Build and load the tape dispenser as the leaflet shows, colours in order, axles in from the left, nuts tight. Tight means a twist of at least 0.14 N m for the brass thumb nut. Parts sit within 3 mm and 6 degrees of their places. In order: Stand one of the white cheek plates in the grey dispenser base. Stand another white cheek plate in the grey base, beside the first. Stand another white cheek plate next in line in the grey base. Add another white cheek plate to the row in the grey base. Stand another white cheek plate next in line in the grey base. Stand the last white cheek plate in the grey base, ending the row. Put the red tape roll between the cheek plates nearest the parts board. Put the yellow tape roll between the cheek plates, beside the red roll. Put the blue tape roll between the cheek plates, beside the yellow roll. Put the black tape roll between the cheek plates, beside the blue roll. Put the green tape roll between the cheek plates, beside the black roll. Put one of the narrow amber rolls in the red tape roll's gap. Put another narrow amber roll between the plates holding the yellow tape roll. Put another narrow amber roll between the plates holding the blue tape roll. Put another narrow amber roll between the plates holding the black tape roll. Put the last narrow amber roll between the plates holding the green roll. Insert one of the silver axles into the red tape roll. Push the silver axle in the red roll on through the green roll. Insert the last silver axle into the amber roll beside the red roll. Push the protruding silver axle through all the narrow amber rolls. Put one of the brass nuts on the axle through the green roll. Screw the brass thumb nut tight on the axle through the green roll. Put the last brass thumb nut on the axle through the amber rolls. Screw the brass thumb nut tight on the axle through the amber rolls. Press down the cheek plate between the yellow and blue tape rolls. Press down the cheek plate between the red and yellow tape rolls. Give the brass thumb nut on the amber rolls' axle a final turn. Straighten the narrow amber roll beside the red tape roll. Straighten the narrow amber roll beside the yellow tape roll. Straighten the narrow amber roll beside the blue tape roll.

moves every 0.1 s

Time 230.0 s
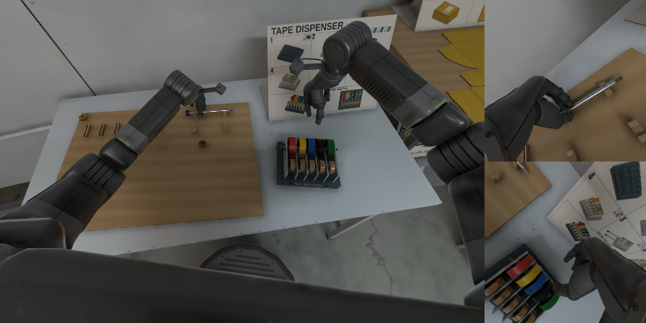C560 R554621358515590458482544588029t515517624i515578626m506544574r490540566l479539559e597576293 L463647388501600500507500400007t515465625i525444627m506443626r490460566l479460559e421604297 E507558

Lt500497499i499503499m500501500
Lt501489497i498507498m500502498r500500499
Lt502482495i498510497m500505497r500500497l500500497
L500497499t502479493i497512496m500508496
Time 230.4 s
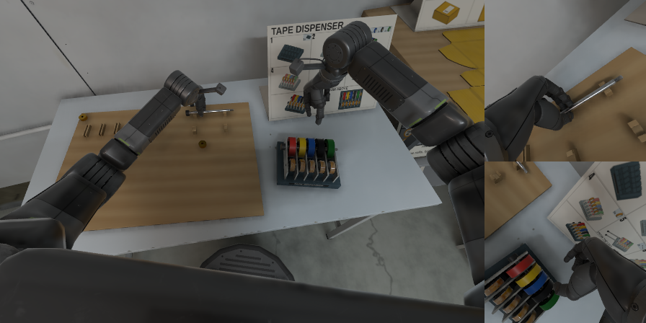C560 R554621358515590458482544588029t515517624i515578626m506544574r490540566l479539559e597576293 L463647388501600500507500400005t515464624i524444626m506443625r490460565l479460559e421604297 E507558

L500492499r500500497
L500485499m499508496r500500497l501499498
L501476495501501500500t502482494i498513495r500500497l501499498
L504471487503501500500r500500497l501499498
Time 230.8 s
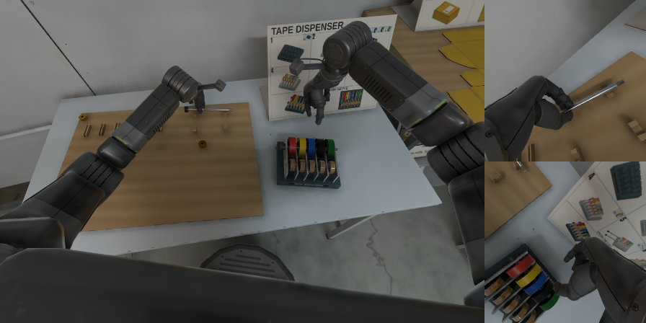C560 R554621358515590458482544588029t515517624i515578626m506544574r490540566l479539559e597576293 L463642387501600500507500400004t514464625i524445626m506444625r490460561l479460555e420603297 E507558

L510478468506502500500t503481493r500500497l500500498
L514489451509504500500i497510496l500500498e477514471
L518497439511505500500r500499497l500500498e476517463
L520499433513505500500e478518458
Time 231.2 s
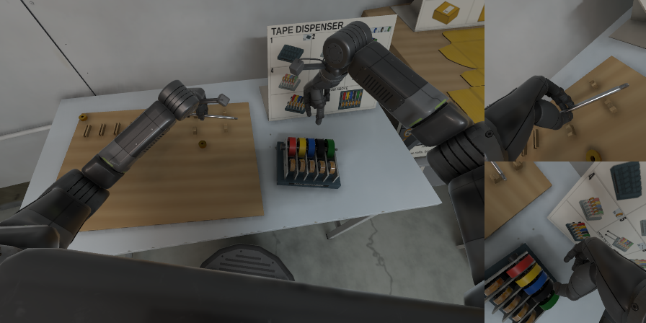C560 R554621358515590458482544588029t515517624i515578626m506544574r490540566l479539559e597576293 L469636370501599513502513401004t514464625i525446626m506444625r490460558l479459553e411608287 E507558

L521501432513505500500e483518457
L521502432513505500500t504480493r499499499l500499499e487517457
L521502435512505501500e493515459
L523502439511505501500e499515462
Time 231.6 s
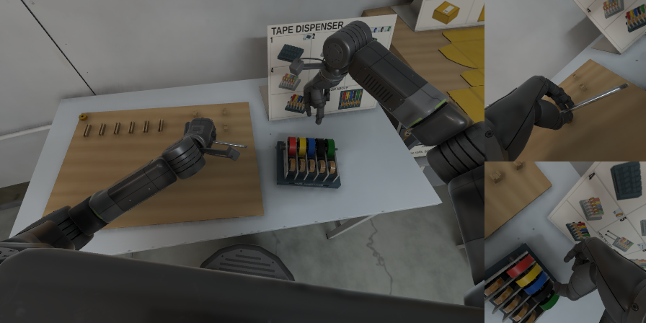C560 R554621358515590458482544588029t515517624i515578626m506544574r490540566l479539559e597576294 L477636344502595531495531405004t514464625i525446626m506444625r490459556l478459551e406615269 E507558

L529502456508503500500r500498499e513516475
L536504473504502500500e526517488
L540505487502501500500e535517499
L540506493e538515503
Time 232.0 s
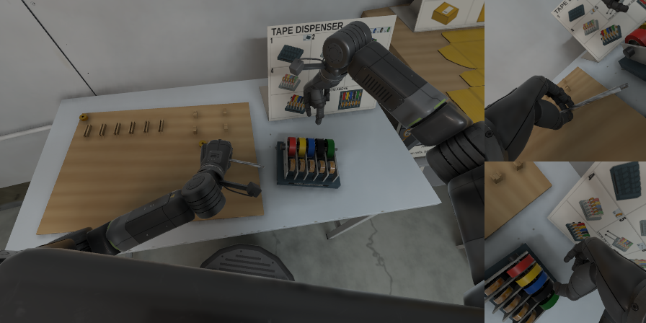C560 R554621358515590458482544588029t515517624i515578626m506544574r490540566l479539559e597576294 L490638331503592539492539408004t514464625i525446626m506444625r490457556l478458551e414621263 E507558

L532504497e531511504
L521502498e521505503
L510500498
hold
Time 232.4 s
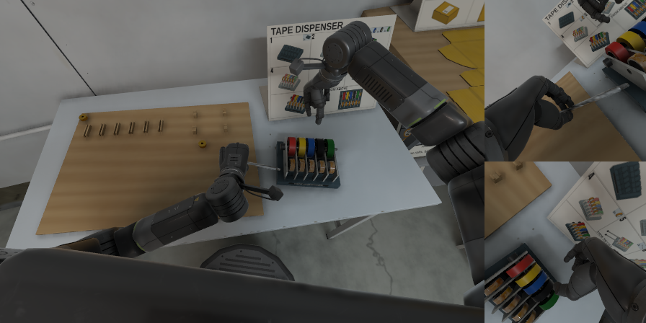C560 R554621358515590458482544588029t515517624i515578626m506544574r490540566l479539559e596576294 L500639330503592539492539408004t514464625i525446626m506444625r490457556l478458551e424625264 E507558

L500499499t505480493
hold
hold
L500498499500498498500
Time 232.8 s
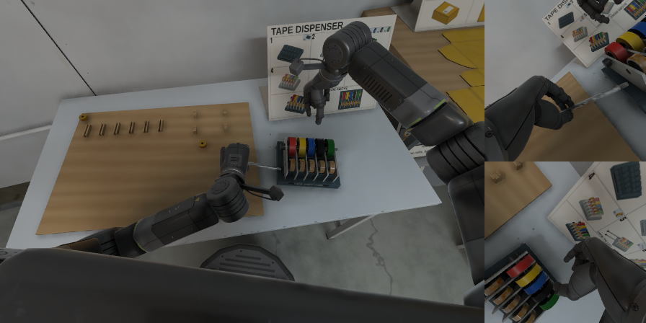C560 R554621358515590458482544588029t515517624i515578626m506544574r490540566l479539559e596576294 L501639330503592539492539408004t514464625i525446626m506444625r490457556l478458551e424625264 E507558

L500498499499496497500
L500499499499494496500
L500499499500494496500
L500499499500495496500
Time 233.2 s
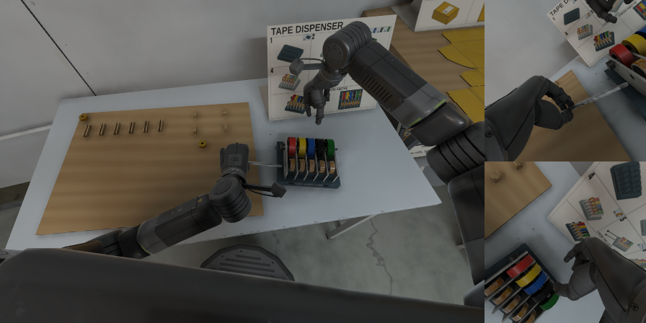C560 R554621358515590458482544588029t515517624i515578626m506544574r490540566l479539559e596576294 L501639330505592538501538408004t514464625i525446626m506444625r490457556l478458551e426626262 E507558

L500499499500495496500
L502499499
L504499499
L508498498
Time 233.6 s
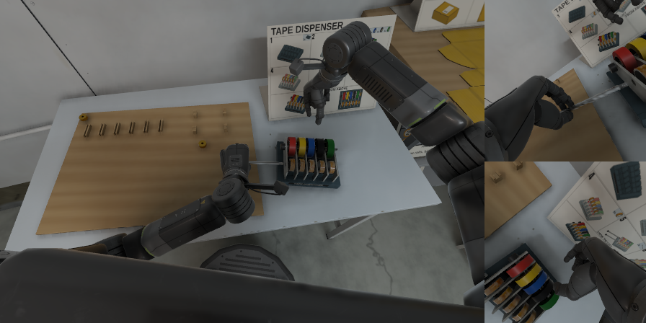C560 R554621358515590458482544588029t515517624i515578626m506544574r490540566l479539559e596576294 L502639330506592539506538408004t514464625i525446626m506444625r490457556l478458551e429627261 E507558

L510498498
L509498499
L506499499
hold
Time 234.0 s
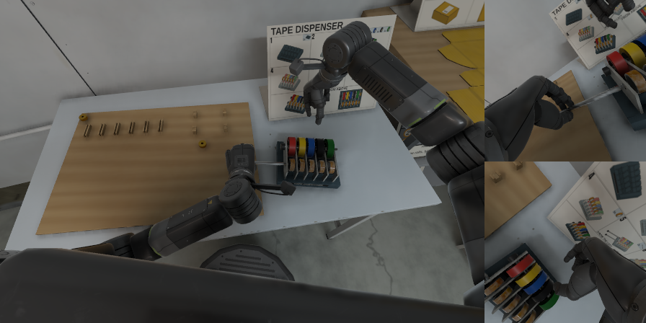C560 R554621358515590458482544588029t515517624i515578626m506544574r490540566l479539559e596576294 L505639330506592539506538408004t514464625i525446626m506444625r490457556l478458551e432627261 E507558

Lt506480493m499509496
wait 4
L499499500
hold
hold
hold
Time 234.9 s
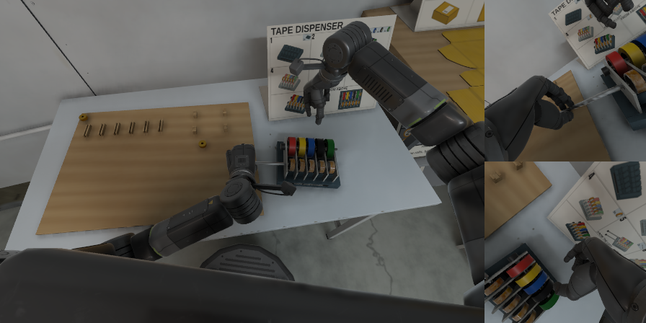C560 R554621358515590458482544588029t515517624i515578626m506544574r490540566l479539559e596576294 L505639330506592539506538408004t515464625i525446626m505444625r490457556l478458551e432627261 E507558

L502499499
L506498499
L513498498
L518498498e516501505
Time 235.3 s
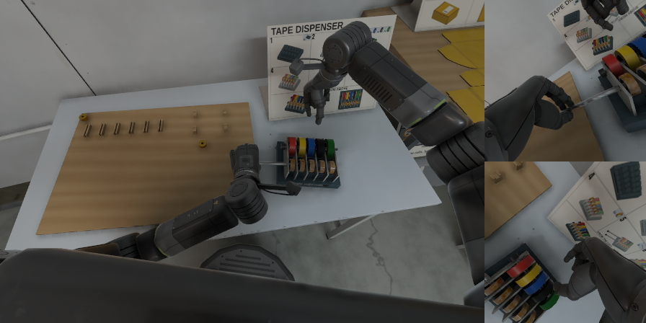C560 R554621358515590458482544588029t515517624i515578626m506544574r490540566l479539559e597576294 L509639330506592539506538408004t514464625i525446626m505444625r490457556l478458551e435628261 E507558

L522498497e519501505
L524498497t501486494i497508497m501504498e522501504
L523499497e522501503
L524499497e523500503
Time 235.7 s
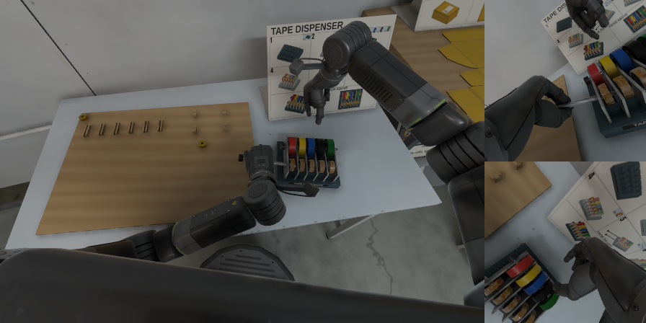C560 R554621358515590458482544588029t515517624i515578626m506544574r490540566l479539559e596576294 L518639329506592539506538408000t515456622i523449625m506449623r490457556l478458551e443628263 E507558

L524498497t501489496e523499502
L523498497e522498502
L519498497
L513498498i498509497
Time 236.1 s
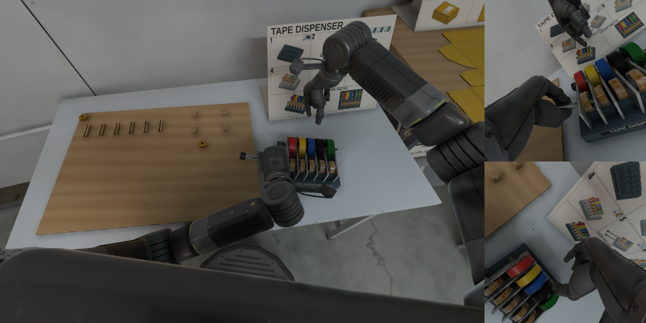C560 R554621358515590458482544588029t515517624i515578626m506544574r490540566l479539559e596576294 L527640328506592538506538408000t515456623i523448625m506449623r490457556l478458551e452627264 E507558

L507498498t502488495
L503497498
Lt502487495m499503499
Li498510496
hold
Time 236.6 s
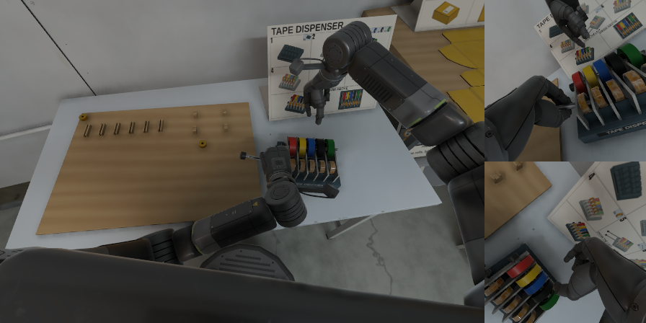C560 R554621358515590458482544588029t515517624i515578626m506544574r490540566l479539559e597576294 L528640328506592539507538408000t515456623i524448626m506450623r490457556l478458551e453627264 E507558

L501498498
L500499498
L498500499
L496502499
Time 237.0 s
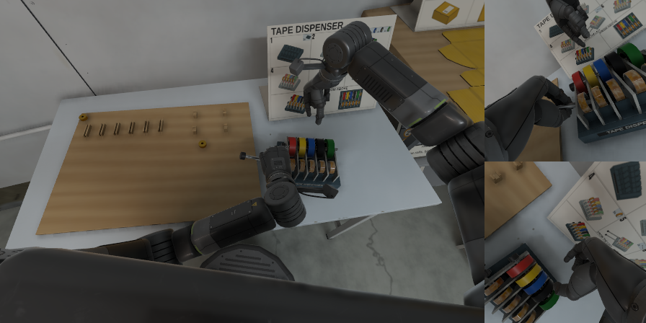C560 R554621358515590458482544588029t515517624i515578626m506544574r490540566l479539559e596576294 L527640328506592539506538408000t515456623i525448626m505450623r490457556l478458551e453627264 E507558

L494504499
L493505500i496511496
L493505500
L493505499
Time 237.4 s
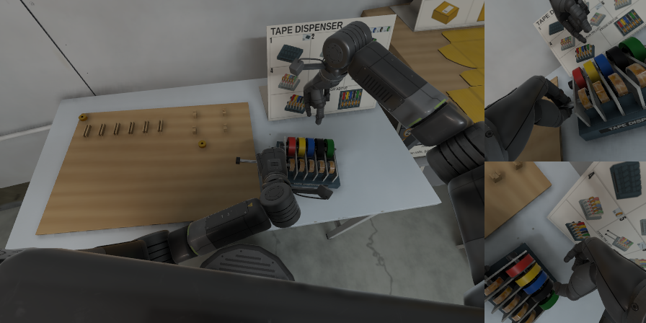C560 R554621358515590458482544588029t515517624i515578626m506544574r490540566l479539559e596576294 L525642328507592539506538408000t515456623i524448626m505450623r490457556l478458551e450628263 E507558

L494506499
L496506500
L496506499
L496505499
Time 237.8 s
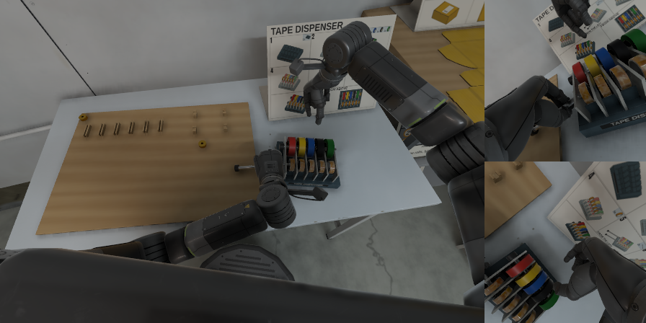C560 R554621358515590458482544588029t515517624i515578626m506544574r490540566l479539559e596576294 L524645329507592539506538408000t516456623i523448626m505450623r490457556l478458551e448628262 E507558

L497504499
L498503499t501487495
hold
hold
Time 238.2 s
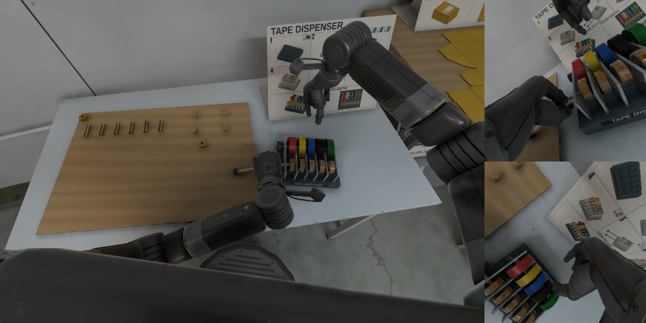C560 R554621358515590458482544588029t515517624i515578626m506544574r490540566l479539559e596576294 L523647329506592539506538408000t515455623i523449626m505450623r490457556l478458551e447628262 E507558

hold
Lt501494498i499506498m500502499
Lt500501500i500501500m500501500
Li500499500m500499500
Lt500501500i499498500m500498500
Lt500502500i500498500m500497500
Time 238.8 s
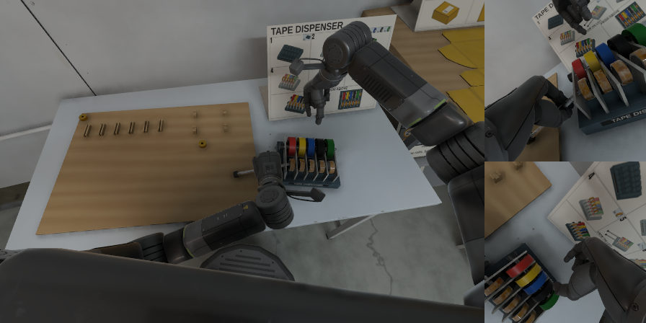C560 R554621358515590458482544588029t515517624i515578626m506544574r490540566l479539559e596576294 L523647329506592539506538408000t515458623i523447626m505448623r490457556l478458551e447628262 E507558

Lt500502500i500494501m500496500
Lt500510500i501487499m500490501r500502504l500501501
Lt500516501i500485497m500486502l501502505
L499499499t500513501i500490497m501489502r500502507l500501504
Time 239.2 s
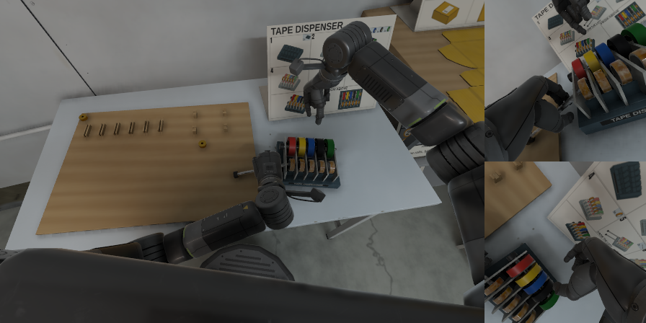C560 R554621358515590458482544588029t515517624i515578626m506544574r490540566l479539559e596576294 L523647329506592539506538408018t515470624i523436625m505436625r490459559l479460554e447628262 E507558

Li500494500l500501503
Lr500500504l500500502
Lr500500502
Lr500500502l500500502
Lr500500502
Ll500500502
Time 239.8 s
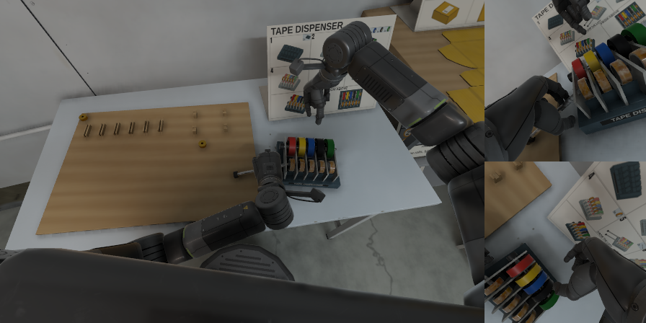C560 R554621358515590458482544588029t515517624i515578626m506544574r490540566l479539559e596576294 L523647329506592539506538408026t515474624i524432626m506433625r490459566l478460558e447628262 E507558

hold
L498498499l501500501
L496496498
L492492497l501501501
L489488496
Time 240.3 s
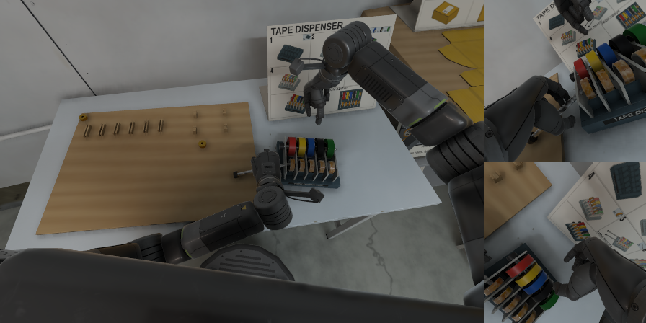C560 R554621358515590458482544588029t515517624i515578626m506544574r490540566l479539559e596576294 L522646328506592539506538408026t515474624i524432626m506433625r490459566l479461559e446628261 E507558

L484487496497500499500e487499502
L479487498491502496500
L475488501484503493500
L471490503478505491500
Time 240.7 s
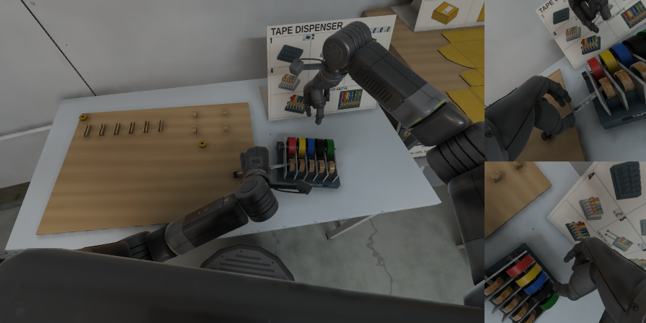C560 R554621358515590458482544588029t515517624i515578626m506544574r490540566l479539559e596576294 L514641327512596527506526404026t515474624i524432626m506433625r490459566l479461560e440628262 E507558

L474491503478505491500
L480493502483504492500
L489496501489502495500
L494498500495501498500
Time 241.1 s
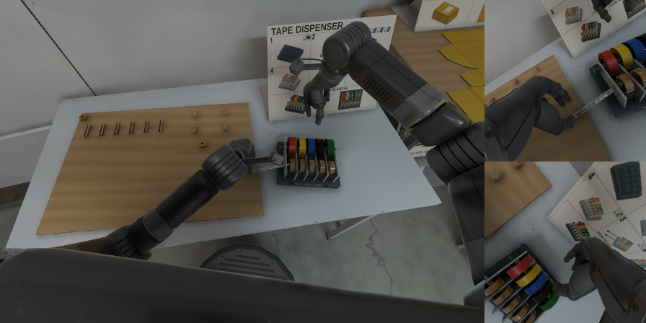C560 R554621358515590458482544588029t515517624i515578626m506544574r490540566l479539559e596576294 L506639327523597501502501400026t515474624i524432626m506433625r490459566l479461560e434627265 E507558

hold
L500499499
hold
hold
L502505496500496500500t500497500i500504500m500503500e502502497
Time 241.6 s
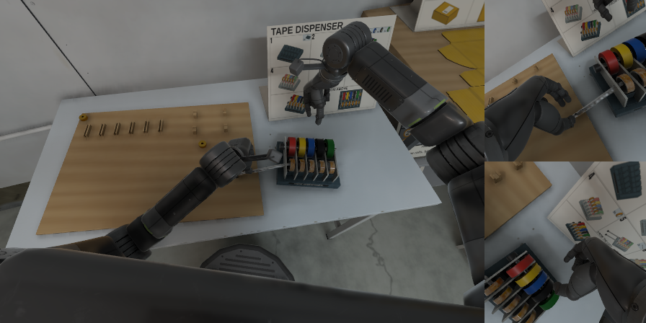C560 R554621358515590458482544588029t515517624i515578626m506544574r490540566l479539559e596576294 L506638327524597500501500400026t515474624i524432626m506433625r490459566l479461560e434626265 E507558

L505511492500492499500t500495500i500506500m500505500e502502495
L505515493i500506500m500505500e500502495
L504514498501498500500t499496500i500506500m500505500e499501496
L502510499t499496500i500506500m500505500
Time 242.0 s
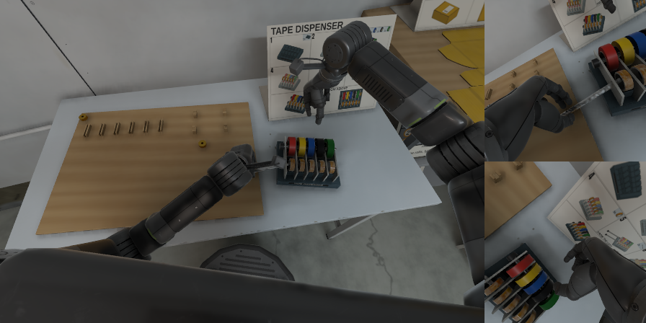C560 R554621358515590458482544588029t515517624i515578626m506544574r490540566l479539559e596576294 L508644326524597502508500400015t515469624i524439626m506439625r490459566l479461560e434627263 E507558

L501504499t500496500i500506500m500505500
Lt500496500i500507500m500505500
Lt500496500i500502499m500505500
Lt500497499i499504498m500501499
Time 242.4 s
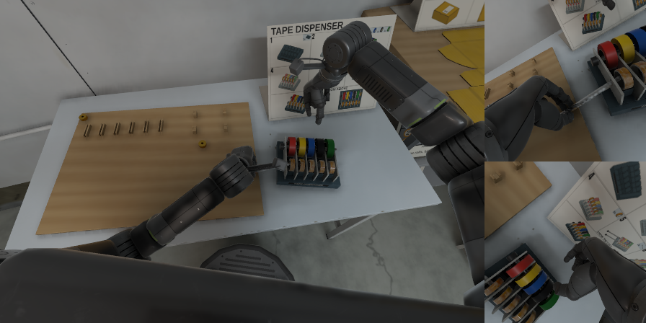C560 R554621358515590458482544588029t515517624i515578626m506544574r490540566l479539559e596576294 L508645326524597502508500400007t515466625i524444627m506444626r490459566l479461560e434627263 E507558

Lt501490497i499506498m500503498r500500498l500499498
Lt502484494i498509497m499506496r500500497l500500497
Lt502482493i498510496m499507496
Li498511496m499508496r500500497l501500497
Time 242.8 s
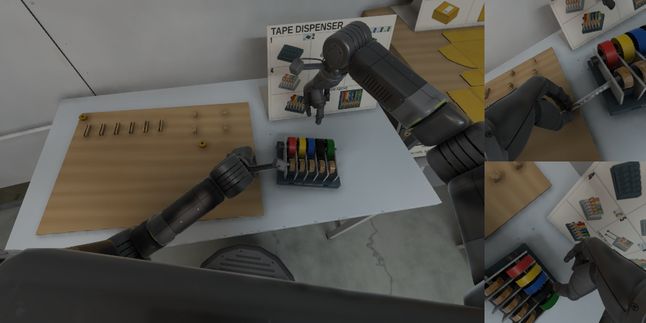C560 R554621358515590458482544588029t515517624i515578626m506544574r490540566l479539559e596576294 L508645325524597502508500400005t515464624i524445626m506444625r490459563l479461557e434627263 E507558

Lt502483494i498511496r500500497
L498499499l501499498
L495499499r500500497l500500498
L491500499
